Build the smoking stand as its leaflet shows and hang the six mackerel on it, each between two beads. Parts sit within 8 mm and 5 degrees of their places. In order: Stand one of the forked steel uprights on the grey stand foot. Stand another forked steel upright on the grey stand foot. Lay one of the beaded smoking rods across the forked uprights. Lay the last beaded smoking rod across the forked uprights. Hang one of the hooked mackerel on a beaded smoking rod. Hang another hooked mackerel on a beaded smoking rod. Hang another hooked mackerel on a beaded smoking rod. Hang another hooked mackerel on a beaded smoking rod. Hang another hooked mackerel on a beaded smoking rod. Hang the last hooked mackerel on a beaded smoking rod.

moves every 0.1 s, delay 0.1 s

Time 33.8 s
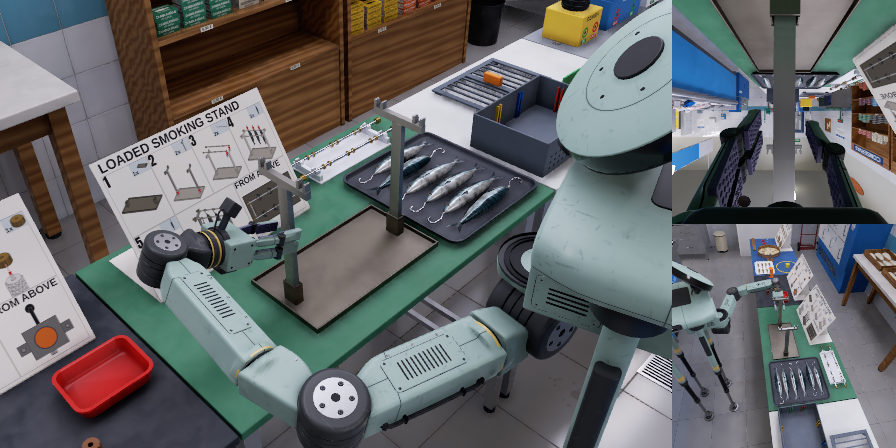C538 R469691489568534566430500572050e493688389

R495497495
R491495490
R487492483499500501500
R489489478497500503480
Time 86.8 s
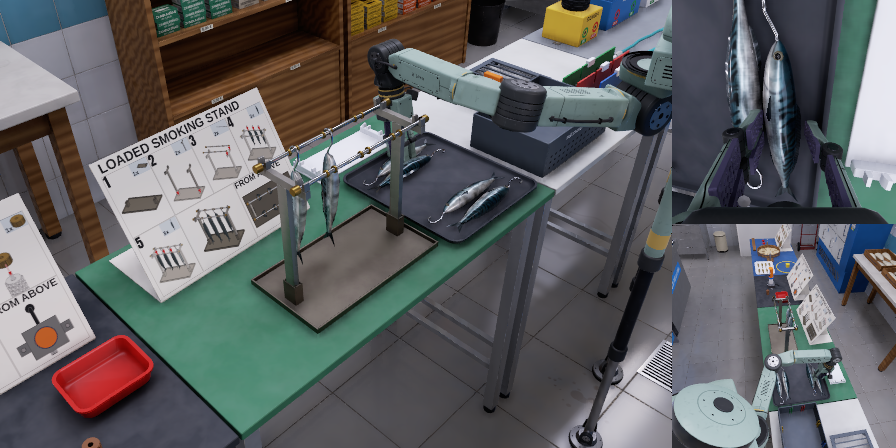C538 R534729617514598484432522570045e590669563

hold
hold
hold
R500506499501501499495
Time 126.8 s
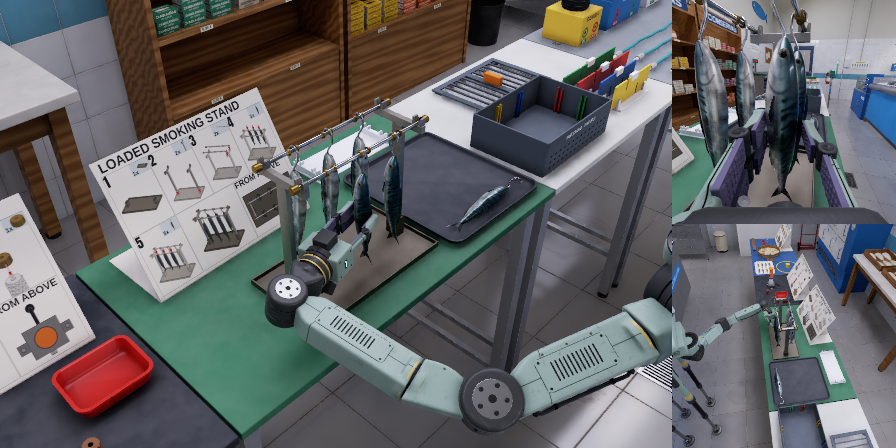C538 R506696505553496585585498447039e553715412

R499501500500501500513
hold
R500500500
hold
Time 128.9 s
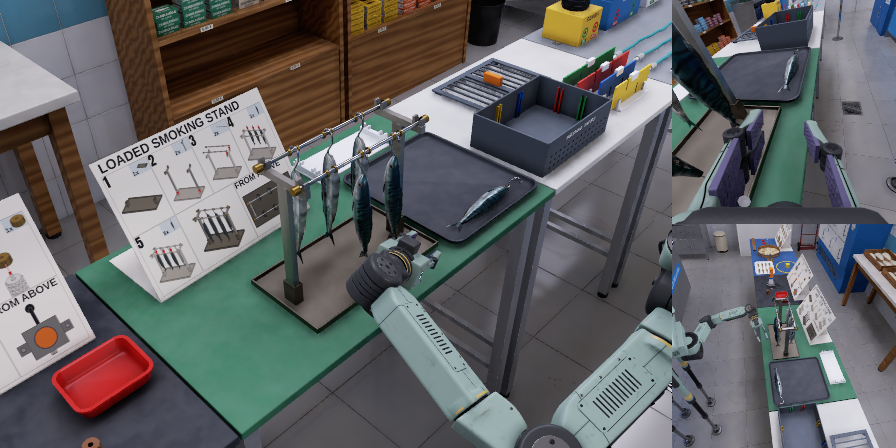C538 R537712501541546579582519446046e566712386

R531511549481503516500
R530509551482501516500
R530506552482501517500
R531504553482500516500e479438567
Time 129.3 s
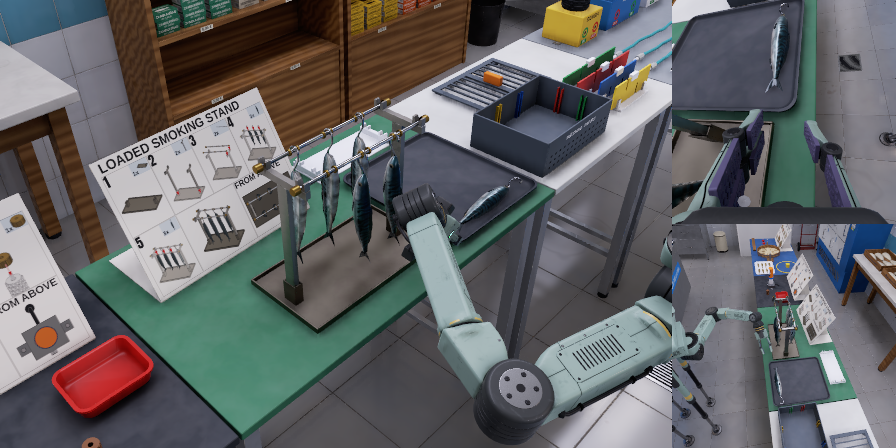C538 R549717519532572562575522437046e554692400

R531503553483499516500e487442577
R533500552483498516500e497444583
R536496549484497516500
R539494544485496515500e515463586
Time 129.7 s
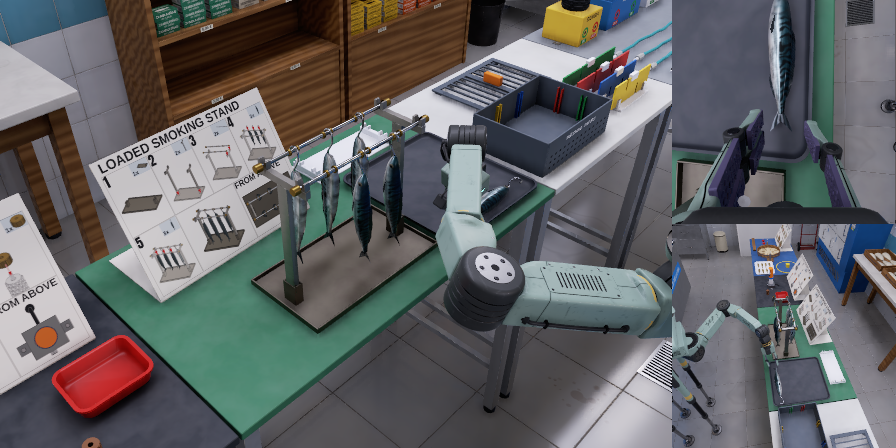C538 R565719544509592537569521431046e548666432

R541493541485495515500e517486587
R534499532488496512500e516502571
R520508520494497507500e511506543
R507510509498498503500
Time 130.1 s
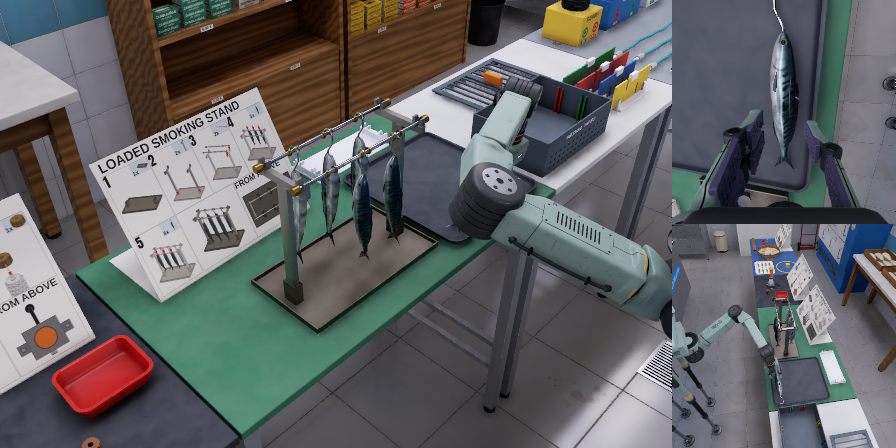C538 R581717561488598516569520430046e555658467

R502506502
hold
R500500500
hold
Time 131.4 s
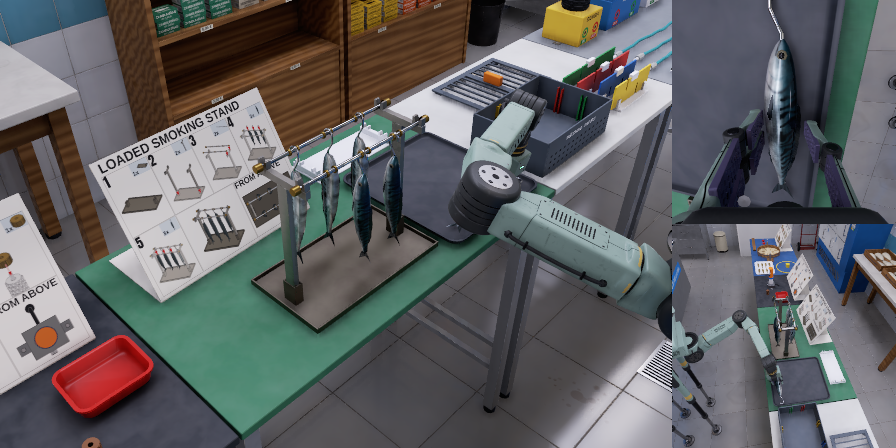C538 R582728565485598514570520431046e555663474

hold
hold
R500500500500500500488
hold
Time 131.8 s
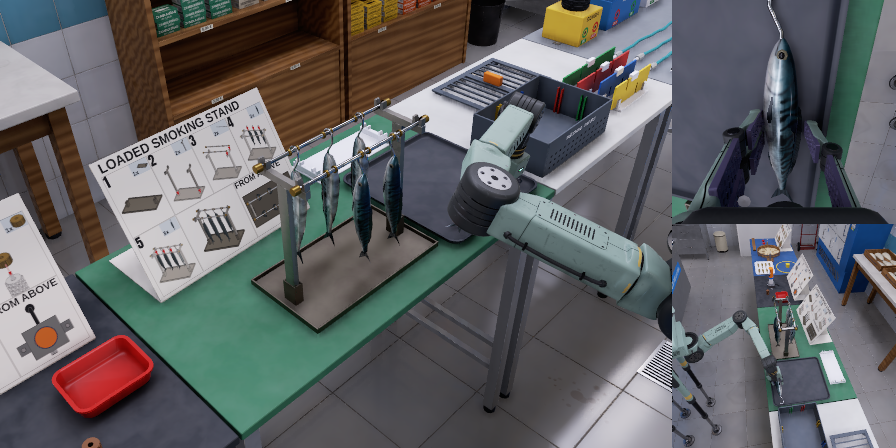C538 R582730566485598514570520431046e555663474

hold
hold
hold
hold
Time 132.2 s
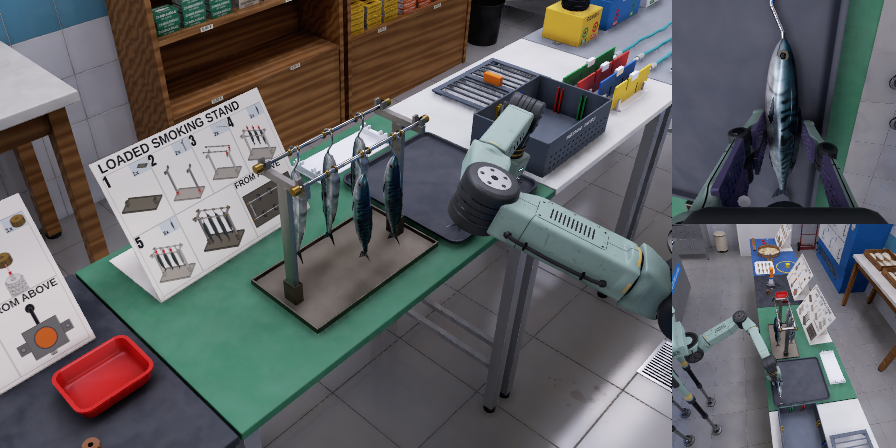C538 R582730566485598514570521431039e555663474

R501495501
R502488502
R499480497501500498500
R493475489503499495500
R483475475505499491500
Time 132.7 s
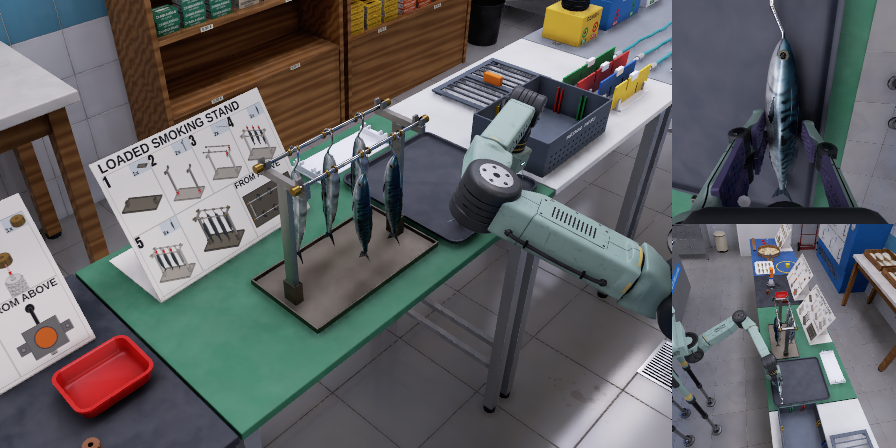C538 R582725566486598515570520431039e556661473

R475476464507500488500
R470478458508500486500
R468479456508499485500e487524432
R467479455508500485500e492529434
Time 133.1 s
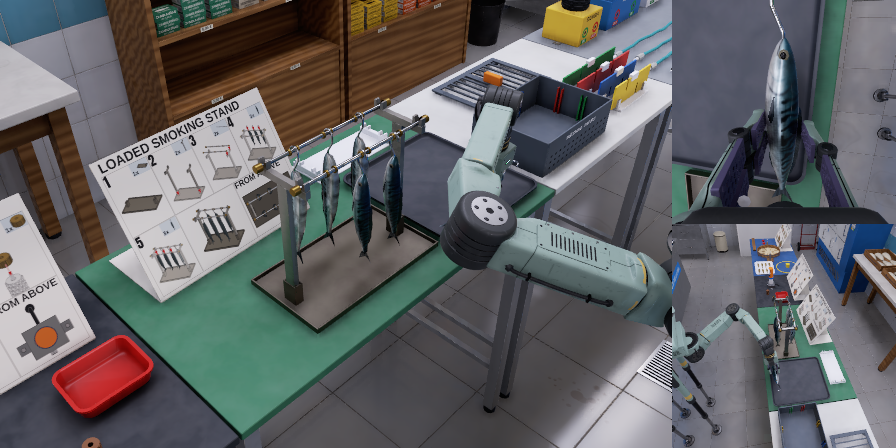C538 R572715551502597525573516434039e549664449

R467480454509500484500e497533439
R468480454510500483500
R467481453511501483500
R466482453512501482500
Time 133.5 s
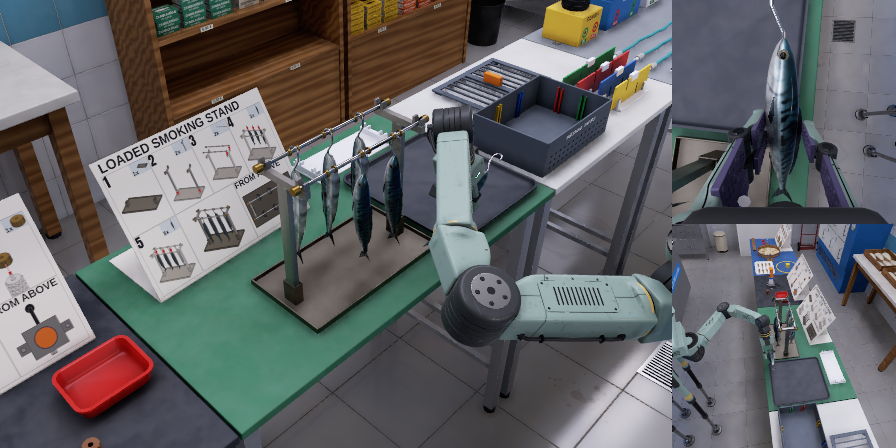C538 R558705532524589538576507436039e547677422

R465483453512501481500
R465485454512500480500e510536473
R464488455513499480500e509535481
R460492455514497479500e509533485
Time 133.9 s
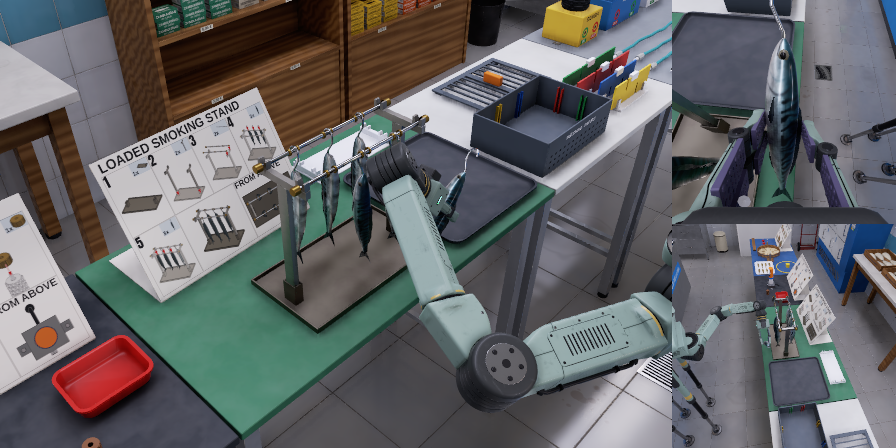C538 R546699514544574551577500436039e551693405

R458495457513496479500e508529491
R456499459513494480500
R455503462512492481500
R453506463512490481500
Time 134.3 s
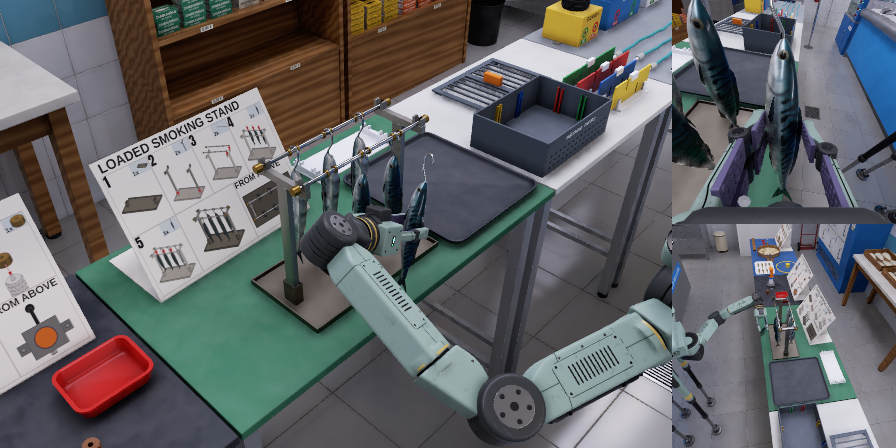C538 R528695495559546566578489438039e555705400

R453508466511489482500
R458509471510489485500
R466508477508491488500
R480505488504494493500
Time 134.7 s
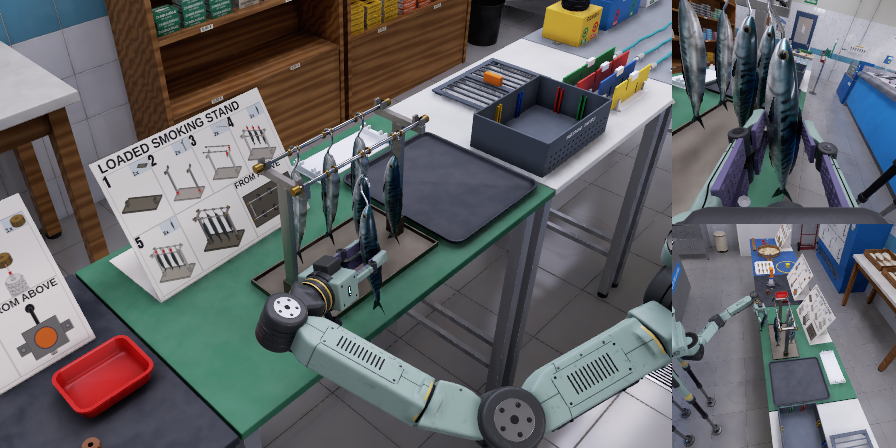C538 R506698478555514582583476449039e556711401

R493502497
hold
hold
R496502506500499499500
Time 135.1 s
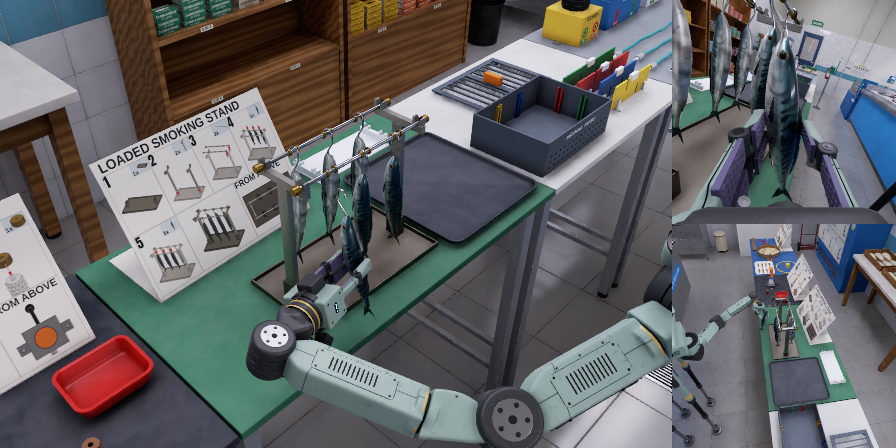C538 R501699474551508585584473452039e556712402

R491503513500498499500
R486503520499498499500
R483501523499497499500
R485493520500497500500
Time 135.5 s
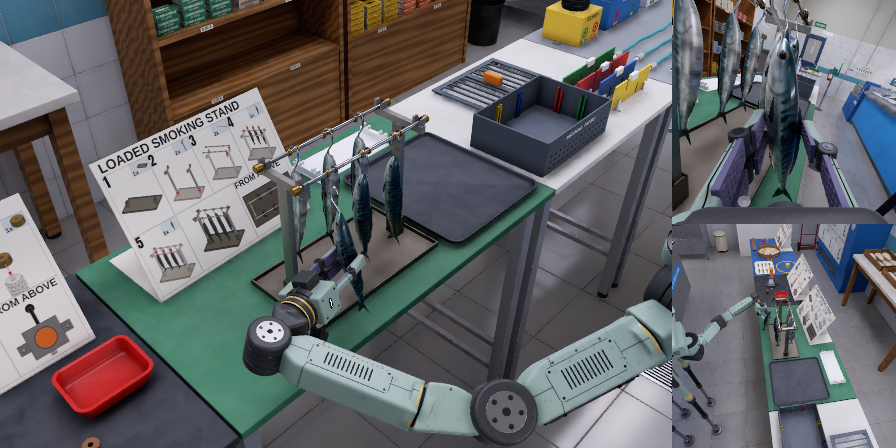C538 R498700479550508586584472454039e554711406

R488485515
R492479510502499502500
R495479507504501502500
R501486502507503504500
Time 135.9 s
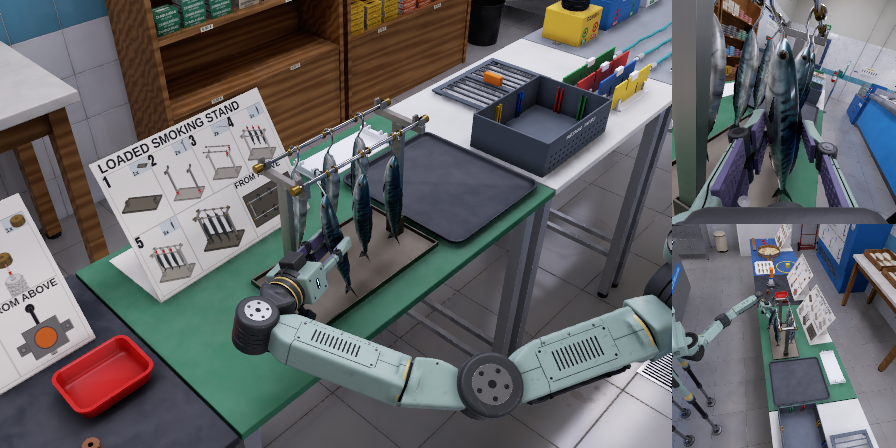C538 R493696486548508587585472456039e550705413

R505494500509504505500
R502502501509503505500
R498507505508503506500
R496511507508502506500
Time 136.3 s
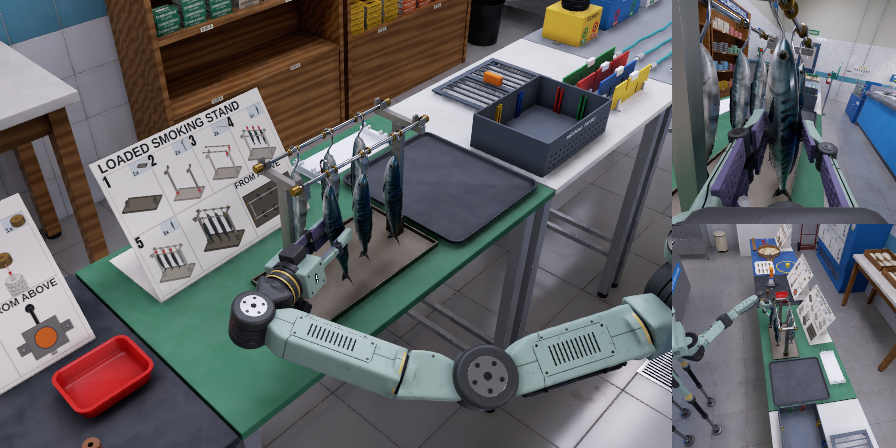C538 R493691487551501586585484450039e549705417

R495511507507502505500
R496508505506501504500
R498505504504501503500
R499503502502500502500
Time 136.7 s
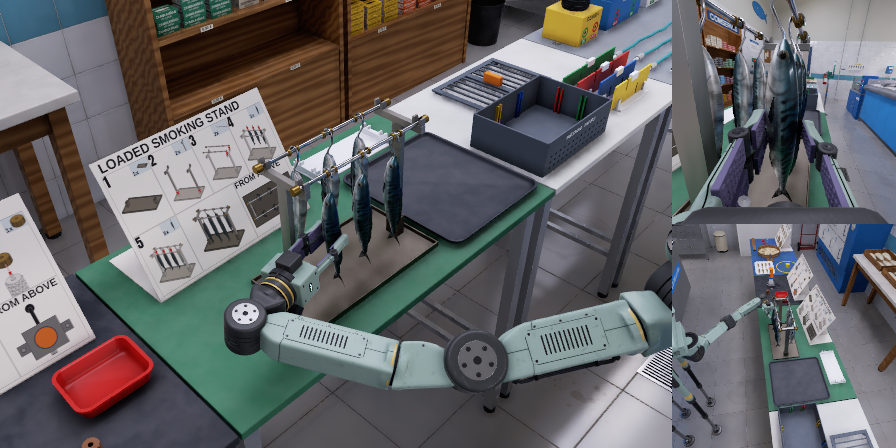C538 R491696490554496584584496446039e547705424

hold
hold
R500501500500500500513
hold
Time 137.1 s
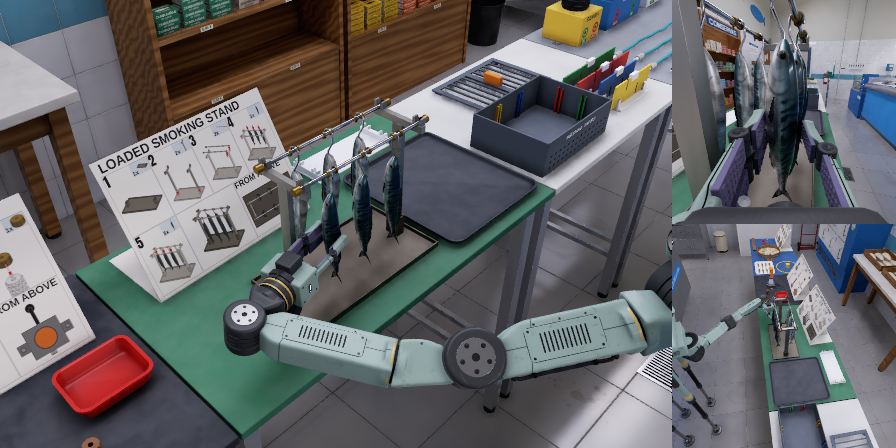C538 R491696490554496584584499446039e547705425

hold
hold
R499500499
R496500495500498500500
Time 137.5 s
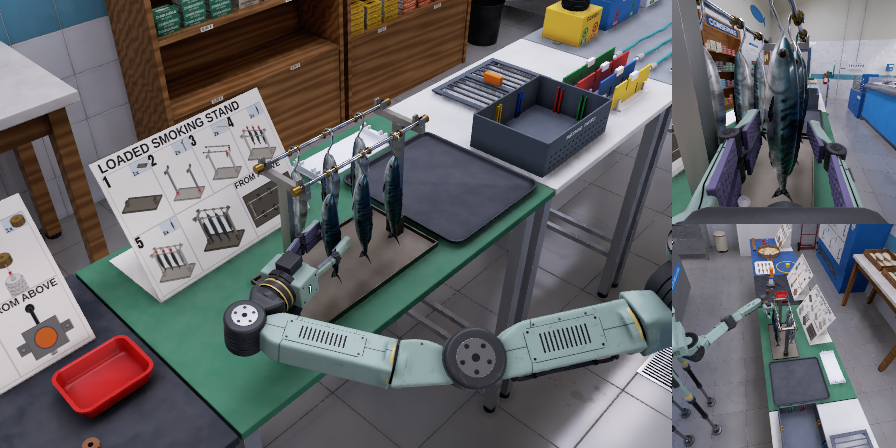C538 R491696490554495584584499446052e547705425

R494500490500496500500
R493501481500492500500
R494501474500489500500
R501500469500487500500
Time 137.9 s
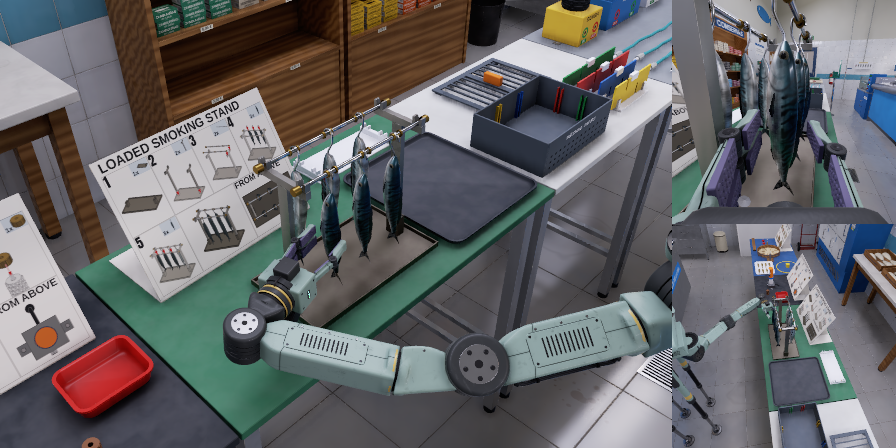C538 R489697486549496587587499451052e548707421

R510499467500485500500
R519498465500483500500
R525496462500480500500
R526495463500480500500
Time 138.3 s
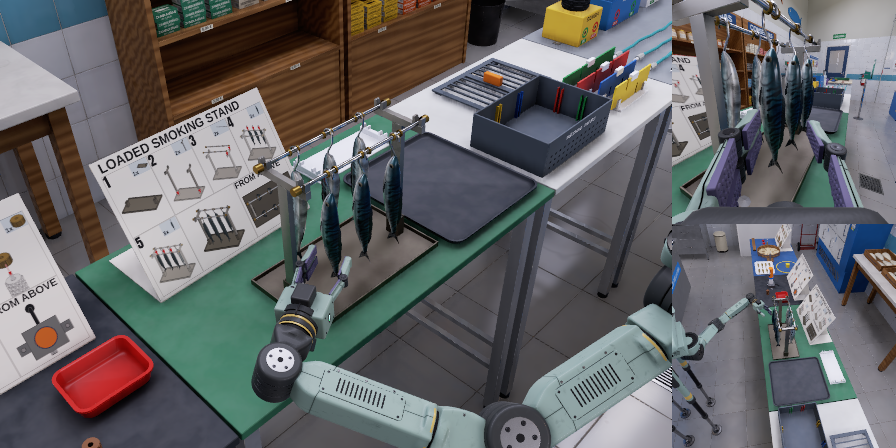C538 R492696472528496596596499472052e562720397

R523495468500483500500
R517497478500488500500
R508499489
hold
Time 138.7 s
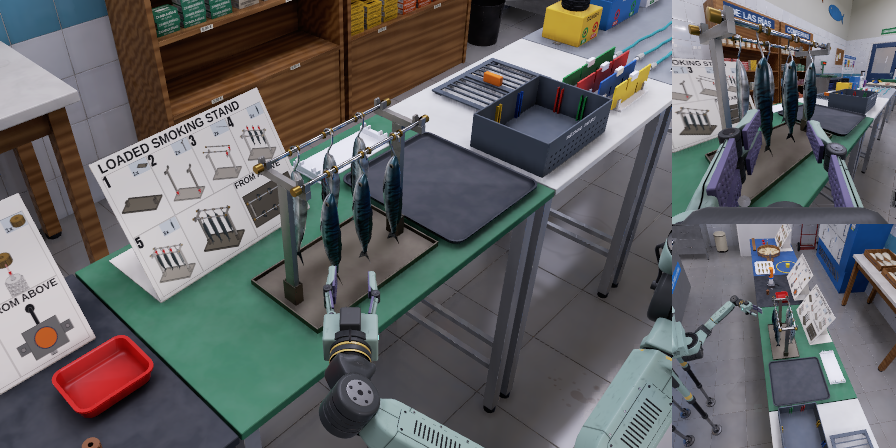C538 R501694459504496600600499496052e582732380

hold
R500500500
hold
hold
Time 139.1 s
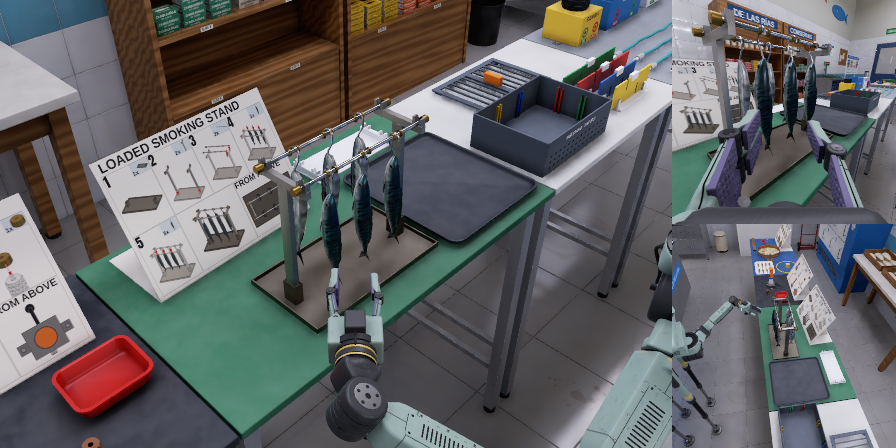C538 R502694458501496600600499498052e583733380

hold
hold
hold
hold
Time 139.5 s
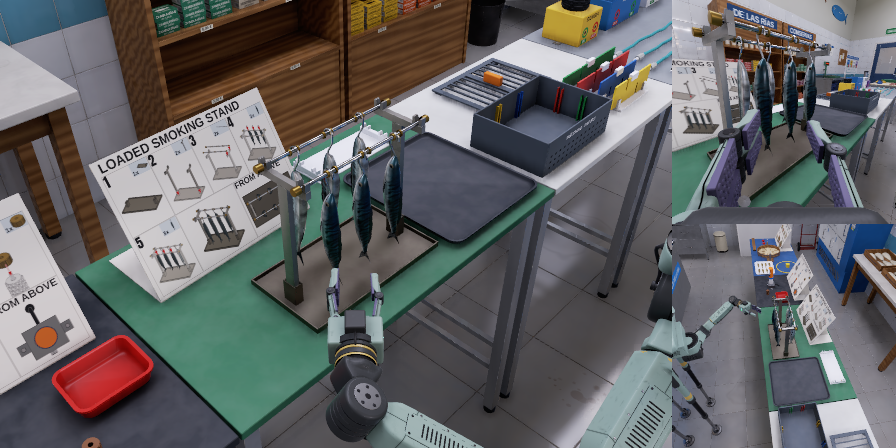C538 R502694458502496600600499498052e583733380

hold
hold
hold
hold
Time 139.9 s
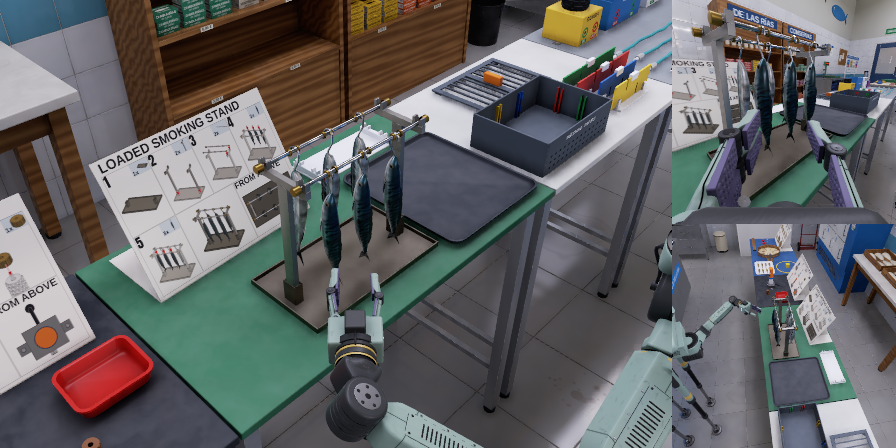C538 R502694458502496600600499498052e583733380

done
